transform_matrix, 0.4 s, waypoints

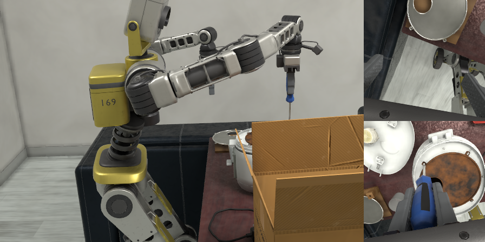R 514 12 323, -1 2 -100, -16 -99 -2, 24. L 287 391 241, 0 0 -100, 0 -100 0, 110. Base. Camera 97 -1621 817, 3 94 -33, 100 -6 -7
right matrix: 0.987 -0.158 -0.012 0.514 -0.158 -0.987 0.018 0.012 -0.015 -0.016 -1.000 0.323; gripper: 0.024
left matrix: 1.000 0.001 0.001 0.287 0.001 -1.000 0.000 0.391 0.001 0.000 -1.000 0.241; gripper: 0.110
base: 0.000 0.000 0.000

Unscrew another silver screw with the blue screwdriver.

right matrix: 0.479 -0.878 -0.014 0.515 -0.878 -0.479 0.018 0.012 -0.022 0.004 -1.000 0.323; gripper: 0.000
left matrix: 1.000 0.001 0.000 0.287 0.001 -1.000 0.000 0.391 0.000 0.000 -1.000 0.241
